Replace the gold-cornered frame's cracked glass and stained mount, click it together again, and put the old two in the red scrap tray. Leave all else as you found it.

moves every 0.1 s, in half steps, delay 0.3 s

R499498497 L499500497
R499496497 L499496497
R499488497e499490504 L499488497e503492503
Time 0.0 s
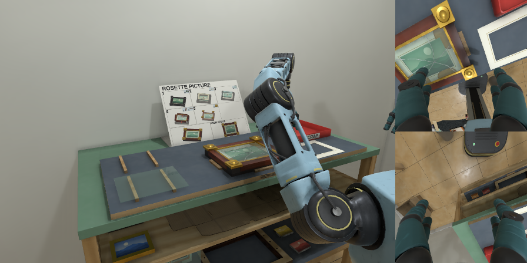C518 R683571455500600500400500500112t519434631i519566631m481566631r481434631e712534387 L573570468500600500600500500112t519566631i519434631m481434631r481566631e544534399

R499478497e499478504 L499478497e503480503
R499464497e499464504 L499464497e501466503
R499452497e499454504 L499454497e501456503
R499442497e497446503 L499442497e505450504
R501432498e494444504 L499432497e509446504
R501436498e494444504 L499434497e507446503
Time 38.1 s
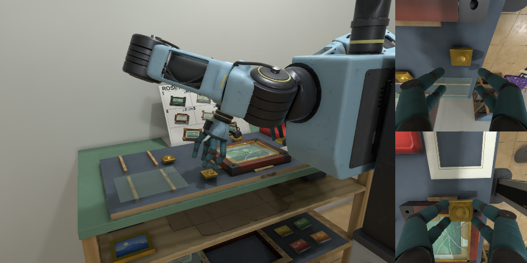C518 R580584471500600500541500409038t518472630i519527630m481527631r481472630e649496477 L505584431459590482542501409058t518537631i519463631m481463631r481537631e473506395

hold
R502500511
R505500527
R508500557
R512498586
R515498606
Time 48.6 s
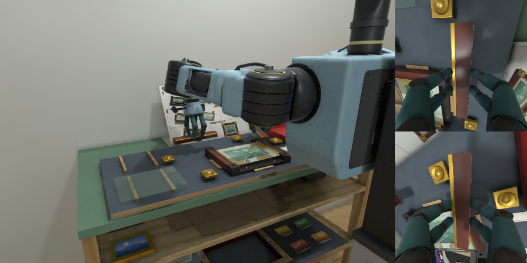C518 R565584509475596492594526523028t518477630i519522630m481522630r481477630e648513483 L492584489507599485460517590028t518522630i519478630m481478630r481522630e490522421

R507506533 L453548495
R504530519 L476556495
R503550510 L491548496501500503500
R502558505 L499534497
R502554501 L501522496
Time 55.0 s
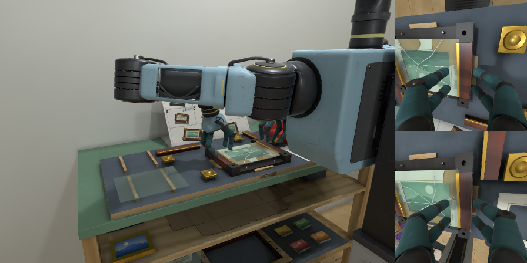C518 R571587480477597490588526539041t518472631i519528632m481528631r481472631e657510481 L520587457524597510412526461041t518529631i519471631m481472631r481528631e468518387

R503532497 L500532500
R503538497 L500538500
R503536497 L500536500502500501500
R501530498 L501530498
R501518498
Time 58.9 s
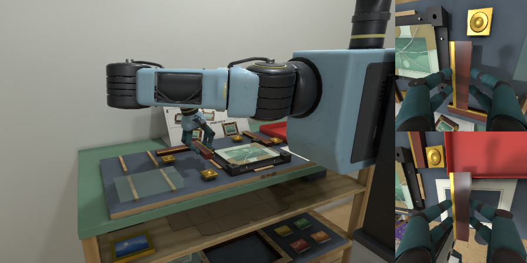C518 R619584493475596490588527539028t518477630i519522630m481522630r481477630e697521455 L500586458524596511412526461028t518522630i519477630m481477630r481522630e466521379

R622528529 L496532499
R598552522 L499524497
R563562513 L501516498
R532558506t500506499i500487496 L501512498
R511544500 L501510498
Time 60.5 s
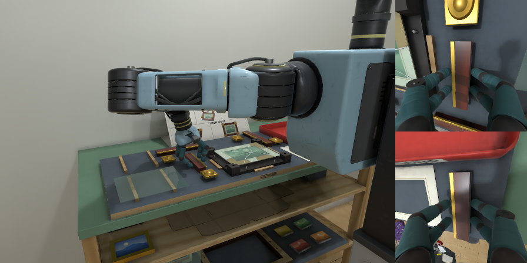C518 R652597502475596489588527539036t518474630i519526630m481526630r481474631e704526444 L496597458524596511412527461036t518526630i519474630m481474630r481525630e466523380

hold
L501500498r500501500
R501492498i500501500 L501494498
R501476498 L501484498
R493450497500504500500t500498500i500503500m500503500r500497500 L501462498
R481420493498508499500 L503436499t500501500i500499501m500499501
R454418485492522499500 L509428499504508501500t500503500i500497501m500497501r500503501
R419442476484540496500 L518440498510524502500
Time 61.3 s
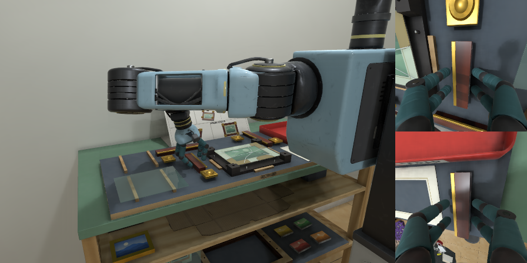C518 R652594502475596489588527539039t518472631i519528631m481527631r481472631e704526443 L496595458524596511412526461037t518527631i519474630m481474630r481527631e466523379

R388472468478556496500t500499500 L526458499516544502500
R372490464476564495500 L532478499520560503500i500498500m500498500r500501500
R367496462474568496500 L539488500524570505500t500501500m500499500e500498500
R365498462475568497500e453472568 L544496497526574505500e501498503
R365498462475568497500e445466571 L546498498528576504500
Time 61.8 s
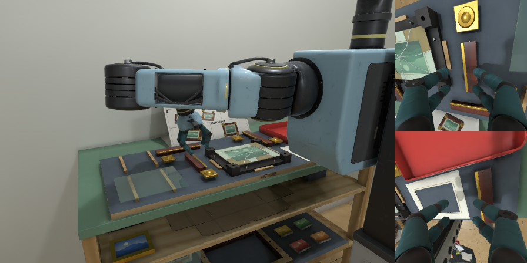C518 R632583497474596486596526503043t518470631i519530631m481530631r481470631e701524449 L501584458525596514405527487042t518529631i519471631m481471631r481530631e466521378

R367500460475568497500 L548500499528576504500
R367500460475570497500 L548498499528576504500
R367500460475570497500 L548498499528576504500
R367500460475570497500 L546500498528576504500e503500510
R367498462475568497500e403470564 L545500500528576504500
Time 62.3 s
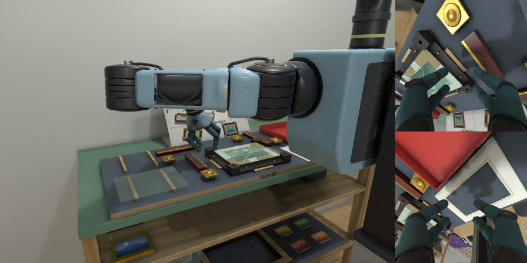C518 R604583489470594483586519452043t518470631i519530631m481530631r481470631e690517464 L511583458530594517413520545044t518530631i519470631m481470631r481530631e466521378

R367500462475568497500 L543502499528576504500
R371502462475570497500 L539506498526574504500
R391510467479560499500 L530512499522558504500
R424522475487540501500 L522520498514536503500
R458524486 L516520497506516500500
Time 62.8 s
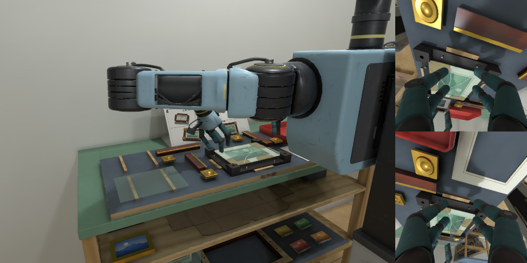C518 R579583482466592483556505417043t518470631i519530631m481530631r481470631e670511477 L520584459536592517446506584044t518530631i519470631m481470631r481530631e466522381

R483516494 L511512498
R496508499499502502500
R501502498
R501500498 L501500498
hold
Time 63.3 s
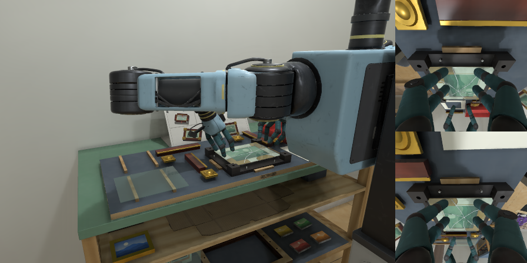C518 R568587479463591483541500409043t518470631i519530631m481530631r481470631e661512480 L523587459538591517460500592044t518530631i519470631m481470631r481530631e467524383

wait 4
R501506498 L501508498
R501516498 L501516498
R502526501 L501526498
R502530501 L500530500
R503530499 L503528499
R501524498 L503524499
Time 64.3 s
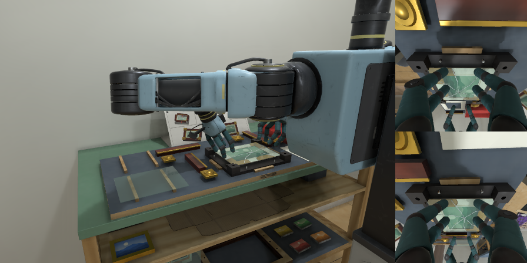C518 R568589479462591483541500409043t518470631i519530631m481530631r481470631e661513481 L523589459538591517460500591044t518530631i519470631m481470631r481530631e467525383

R496516494 L506514500
R490506492 L512506502
R486502491 L518502505
R484500492 L519500505
L513500505
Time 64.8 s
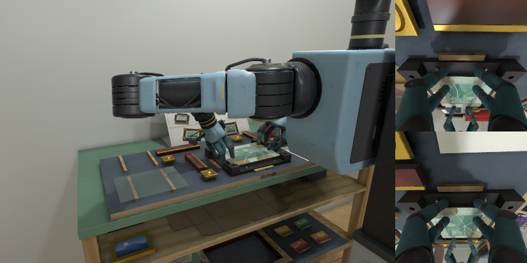C518 R568594479462591483541500409043t518470631i519530631m481530631r481470631e659515482 L523594459538591517460500591044t518530631i519470631m481470631r481530631e467527384

hold
L508500501500500500500
L508500501
hold
hold
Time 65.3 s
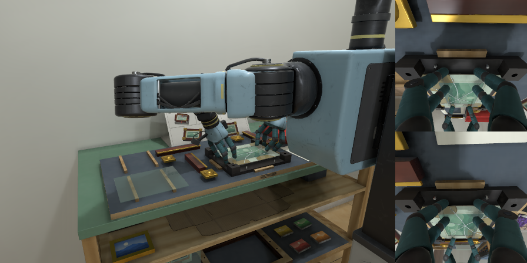C518 R566594478463591483541500409043t519470631i519530631m481530631r481470631e657514482 L525594460537591517459500591043t519530631i519470631m481470631r481530631e467527386

R493494495i500501500 L508496501t499501501
R493490495 L508490501
R493482495t499499500 L508484501
R496476494e496486499 L508476501
R496470494 L508470501
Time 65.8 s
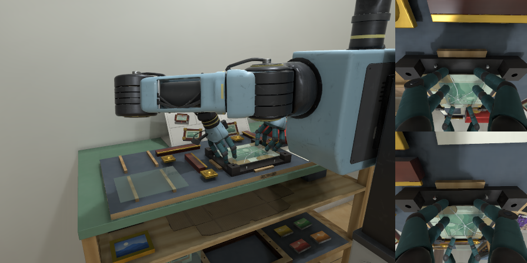C518 R566594478463591483541500409043t519470631i519530631m481530631r481470631e657514482 L525594460537591516459500591044t519530631i519470631m481470631r481530631e467527386

R496464494 L508464501
R495466496 L508466501e499484502
R495470496i500501501 L510470502
R501480503 L514480508
R510488512 L523488519
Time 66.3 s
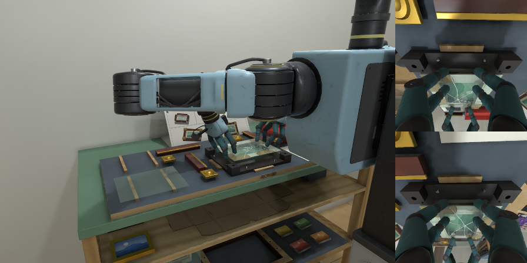C518 R566587478463591483541500409044t519470631i519530631m481530631r481470631e658511481 L525587460537591516459500591044t519530631i519470631m481470631r481530631e467524385

R523494534 L538494540
R540496554 L555496559t499500500
R554498572 L567496577
R561498581 L576496587e550498600
R566498585 L581496591
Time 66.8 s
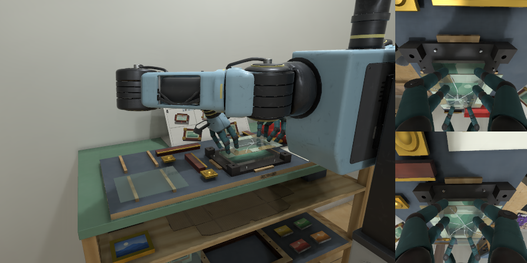C518 R570585484463591483541500409044t519470631i519530631m481530631r481470631e662511480 L528586465537591516459501591044t519530631i519470631m481470631r481530631e469523392

R567496588 L580496593i500499501
R567496588 L580496593
R567496588 L580496593t499501500
R567496588t499499500 L582494593t499501499
R565496587e500506500 L582494593e598508575
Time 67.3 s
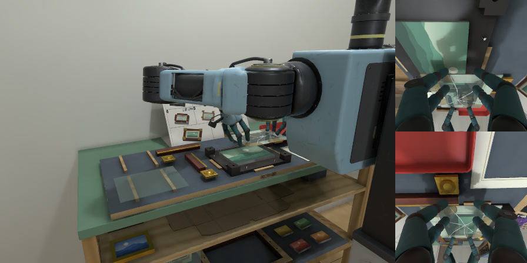C518 R586585504463591483541499409044t519470631i519530631m481530631r481470631e671515477 L544585486537592515460501591044t519530631i519470631m481470631r481530631e481524412

R565496587 L581494591e608506575
R564496584 L579494590
R561496581 L576494587
R554496572t499500500 L569496577t499500501
R540496554 L555496559i500499500
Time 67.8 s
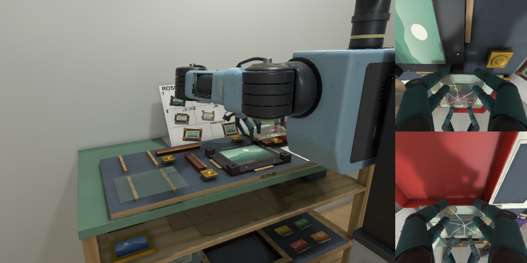C518 R600585522463591483541499409044t519470631i519530631m481530631r481470631e672517477 L558585504537592515460501592044t518530630i519470632m481470631r481530631e501526428

R525494535i500502500 L541496539
R509496516 L527496519
hold
hold
hold
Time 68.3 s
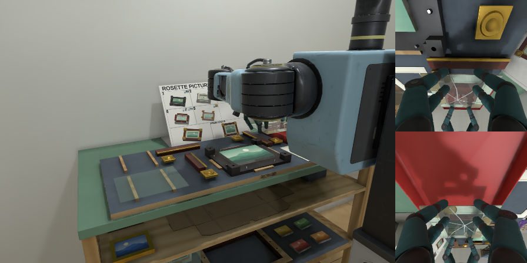C518 R610585534463591483541499409044t519470631i519530631m481530631r481470631e669519479 L568585516537592515460501591044t518530631i519470631m481470631r481530631e521528435

Li500500499
R492496493
hold
Rt499500501
B500498500
Li500500501 B500497500
B500497500
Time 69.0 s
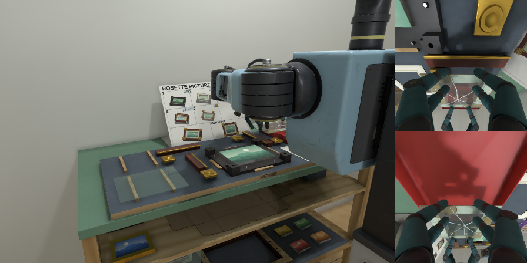C518 R610585535463591483540500409044t519470631i519530631m481530631r481470631e669519479 L568585517537592516459500591044t518530631i519470630m481470631r481530631e522528435

Rt499499500 B500496500
Lt500501501 B500495500
B500494500
B500494500
R492498493499500502500 Li500500501 B500493500
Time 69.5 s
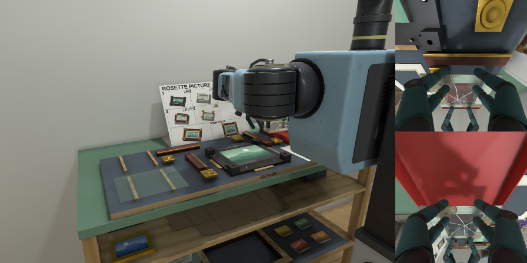C518 R612585536463591484540500408044t519470631i519530631m481530631r481470631e671519479 L570585517537592516459500591044t519530631i519470631m481470631r481530631e524528436

Lt499501500 B500492500
B501492500
Lt499501499 B501491500
B500491500
B500490500
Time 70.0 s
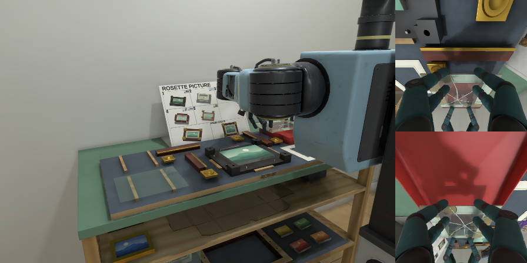C518 R616585537463591484540500408044t519470631i519530631m481530631r481470631e674519481 L574585519537592516459500591044t519530632i519470631m481470631r481530631e527528438

B500490500
B500490500
Li500499500 B500490500
B500489500
B500489500
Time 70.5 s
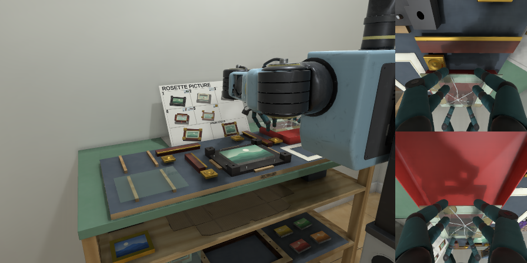C518 R621585540463591484540500408044t519470631i519530631m481530631r481470631e679519483 L579585521537592516460500591044t519530631i519470631m481470631r481530631e532528440

Rt499500500 B500489500
Rt499500499i500502501 Lt499500501 B500489500
B500489500
B501490500
Ri500501501 B501490500
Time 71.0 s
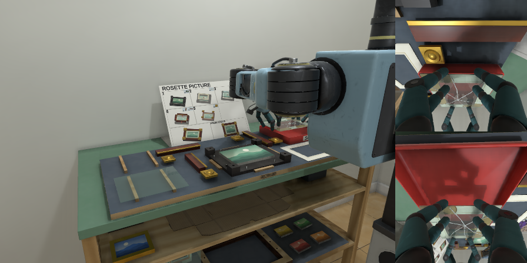C518 R626585542463591484540500408044t518470631i519530631m481530631r481470631e684519486 L584585524537592516459500591044t519530631i519470631m481470631r481530631e538528442

R489496494 Li500499500 B500490499
Rt499499501 B500490500
Ri500501500 L508496497 B500491500
B500492500
B500492500
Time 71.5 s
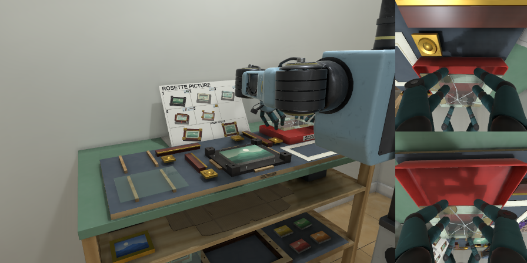C518 R631585545463591483540500408044t518470631i519530632m481530631r481470631e689519488 L589585526537592516459500591044t518530631i519470631m481470631r481530631e543528445

Lt500501500 B500492500
B500493500
B500494500
Lt499501499 B500494500
Ri500502500 B500495500
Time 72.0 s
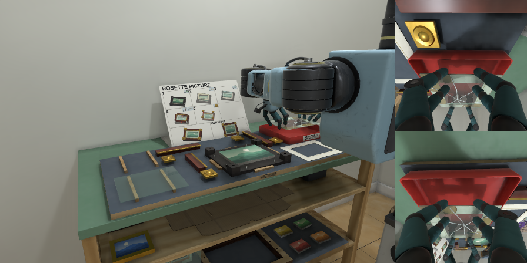C518 R635585546463591483540500408044t518470631i519530631m481530631r481470631e693519490 L593585528537592516459500591044t519530631i519470631m481470631r481530631e547528447

B500496500
B500497500
Lt499501501i500500501 B500498500
Rt500501500 Li500500501 B500498500
Li500500501
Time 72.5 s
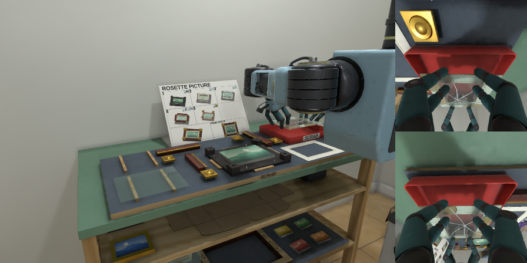C518 R637585547463591484540500408044t518470631i519530631m481530631r481470631e696519491 L595585529537592516460500591044t518530630i519470631m481470631r481530631e549528448

Li500500499
Li500500499
Li500499500
hold
Rt499499501
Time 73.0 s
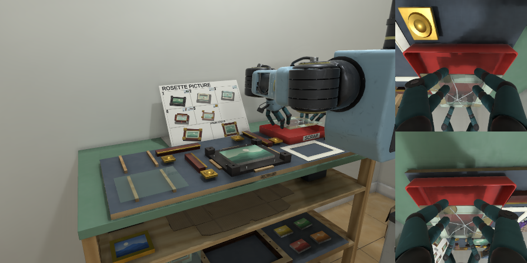C518 R637585547463591484540500408044t519471631i519530631m481530631r481470631e696519491 L595585529537592516460500591044t518531631i519471631m481470631r481530631e550528448

Lt500499500
hold
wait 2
Rt499500500
hold
Rt498499500
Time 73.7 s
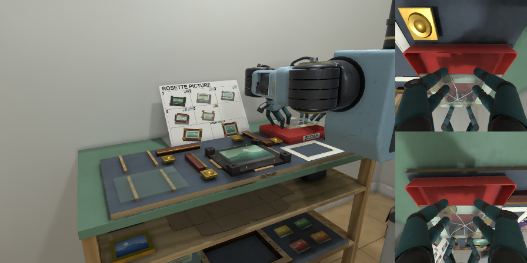C518 R637585547463591484540500408044t519470632i519530631m481530631r481470631e696519491 L595585529537591516460500591043t519530631i519470631m481470631r481530631e550528448

Rt498499499 Lt499501501
hold
R486498497i500501501 L503496499t499501500
R483498500499498502500 L500496500503498499500
R478498502499496502500 L497498503
R478496502 L497498503501498498500
hold
R487496495501498503500t500500501 Li500500501
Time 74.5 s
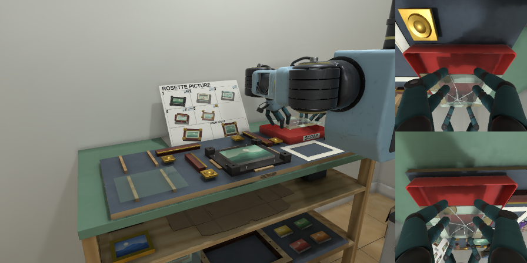C518 R636585548463591483540499409044t518470631i519530631m481530631r481470631e694519492 L594585530537592517459500591044t519530631i519470631m481470631r481530631e549528448

hold
hold
hold
Ri500502500
R489498494
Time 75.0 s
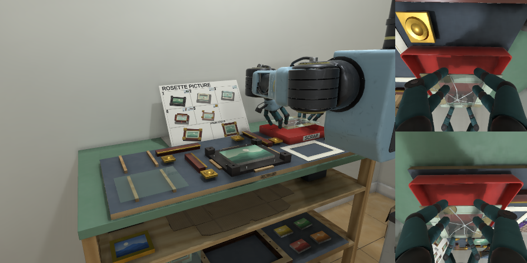C518 R635585549463591483541500409044t519470631i519530631m481530631r481470631e693520492 L593585530537592516458500591044t519530631i519470631m481470631r481530631e550528448

L508496497
Lt500501500
Ri500501500 Li500500499
hold
Rt499500500
Lt499501500
hold
R492502493t499500499 L508502497i500500501
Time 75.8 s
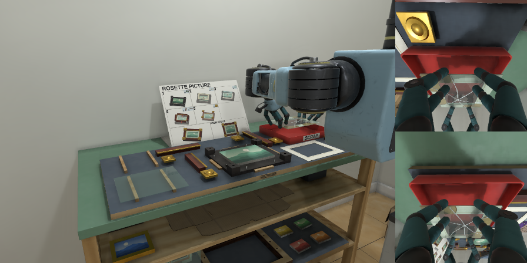C518 R635585549463591483541500409044t519470631i519530631m481530631r481470631e693520493 L593585530537592516458500591044t519530631i519470630m481470631r481530631e550528448

R495510492499500502500 L510510497
R497524492 L510524497
R497536492 L511536498i500499501
R495542492 L510542497t499500501
R493540491t500500501 L508540497
R490532492i500502500 L508532497
R490524492 L506524496
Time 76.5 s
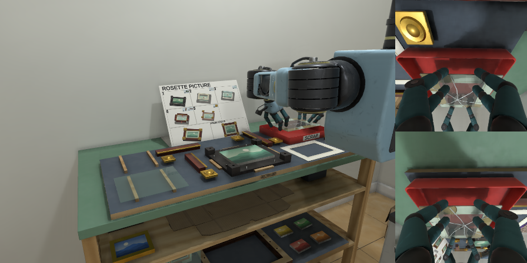C518 R636590549463591483541500409044t518470630i519530631m481530631r481470631e693522493 L594590531537592516459500591044t519531631i519470631m481470631r481530631e552531448

R492516493501500496500 L507516494501500503500
R496510494506500489500 L505510493496500509500
R498506495508500484500 L502504494495500513500
R501504498509500482500 L500504494494500515500t500500499
R501502498506500483500t499499501i500501501 L499504491496500511500
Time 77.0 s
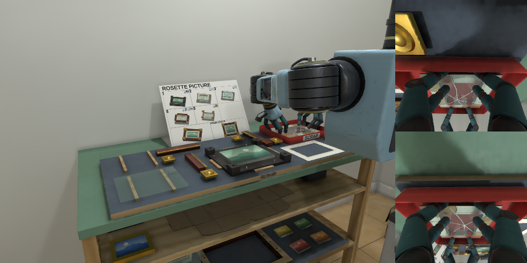C518 R636596549464592484541500409044t519470631i519530631m481530631r481470631e692524493 L594596531536592516459500591044t518530632i519470631m481470631r481530631e556534448

Li500500499
Rt499499500
Ri500499500 Li500498500
hold
Rt500499500 L498500495t501500501
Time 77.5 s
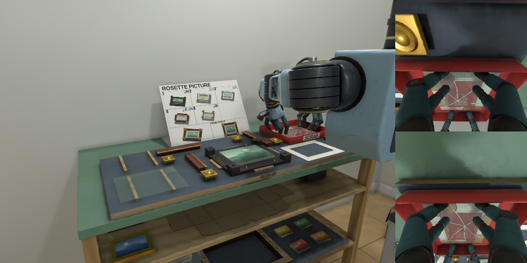C518 R636597549474596488541500409045t518470632i519531631m481530631r481470631e690522493 L594597530528595513459500591043t518530631i519471631m481470631r481530631e565533448

Rt501499500
Ri500499500 Li500498501
Rt501500500 L498498495
R501494498 L498484495t501501500
R501484498i500498500 L499462491t500493500i500507500m500507500r500493500
R499468497 L506432479499500502500t500487500i500512500m500512500r500488500
R500450496i500499500 L514416458498500506500i500513500m500512500r500488500e420448502
R504436489 L531432424496502509500t500497499i500504499m500504499r500496499e416444496
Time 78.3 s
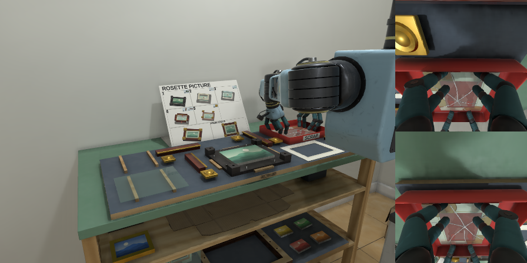C518 R636596549474596488541500409045t519470631i519530631m481530631r481470631e691522493 L594594530528595513459500591042t519529631i519470631m481471631r481529631e563532448

R516430480501500496500 L547462394493502512500t500494498i500510497m500509497r500490497
R532444465504500489500 L556486374491502514500t500497499i500503499m500503499r500497499
R546462453508500484500 L560496369490502515500t500494499i500508498m500507498r500493498
R554478443508500479500 L561498367490502515500t500494498i500509497m500509497r500491497e485466494
R559486441509500478500 L560498369492502516500t500501501i500500501m500500501r500500501
